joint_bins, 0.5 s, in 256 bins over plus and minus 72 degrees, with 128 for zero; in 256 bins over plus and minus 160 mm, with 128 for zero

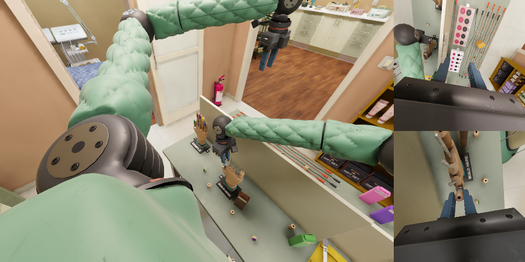R joints 85 -15 -114 90 -91 81 17, 488 336 1007, 0 -26 -97, -100 0 0, 18. L joints 103 65 -90 110 99 -100 135, 711 405 1402, 0 0 -100, 100 0 0, 41. Torso joints 919. Base. Head 53 46. Camera 114 74 1679, 41 55 -73, 80 -60 0

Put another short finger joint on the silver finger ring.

124 127 125 125 125 126 127 1 128 128 128 128 128 128 128 96 128 128 128 128 128 128
